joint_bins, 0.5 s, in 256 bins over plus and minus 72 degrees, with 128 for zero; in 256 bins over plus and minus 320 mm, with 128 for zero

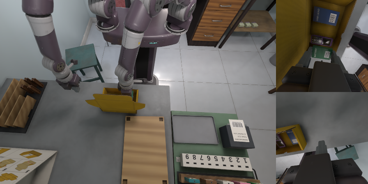R joints 24 28 32 98 -1 22 -23, 394 -338 153, 0 -1 -100, -1 -100 1, 0. L joints -36 42 26 88 -2 24 -52, 394 -51 116, 1 1 -100, -100 -1 -1, 63. Torso joints 781. Base. Camera 713 34 799, -45 -4 -89, -7 100 -1

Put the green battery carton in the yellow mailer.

128 128 128 128 128 128 128 0 119 141 123 113 128 136 137 147 128 128 128 128
